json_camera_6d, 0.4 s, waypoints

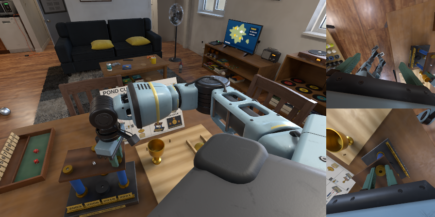R -159 176 550, 0 80 60, -16 59 -79, 26. L -351 239 41, -1 81 59, 7 -59 80, 110. Base. Head -46 37. Camera 1415, 0 -80 -60
{"right": {"position": [-0.159, 0.176, 0.550], "rotation": [0.987, 0.096, -0.133, -0.164, 0.589, -0.791], "gripper": 0.026}, "left": {"position": [-0.351, 0.239, 0.041], "rotation": [-0.997, -0.050, 0.056, 0.074, -0.590, 0.804], "gripper": 0.110}, "base": [0.000, 0.000, 0.000], "head": [-0.800, 0.641]}

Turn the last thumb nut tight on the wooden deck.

{"right": {"position": [-0.160, 0.175, 0.550], "rotation": [0.490, 0.519, -0.700, -0.872, 0.292, -0.393], "gripper": 0.015}, "left": {"position": [-0.351, 0.239, 0.041], "rotation": [-0.997, -0.050, 0.056, 0.074, -0.590, 0.804], "gripper": 0.110}, "base": [0.000, 0.000, 0.000], "head": [-0.790, 0.644]}
